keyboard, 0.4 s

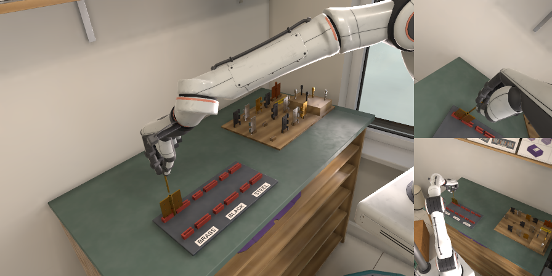R -171 479 662, -7 99 8, -69 -11 71, 0, tips 23 58 176, 33 75 177, 9 78 177, -14 61 79, -31 60 72. Base. Camera 671, -6 51 86, 99 11 0

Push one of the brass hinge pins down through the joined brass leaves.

> d1 f10 w1 i1
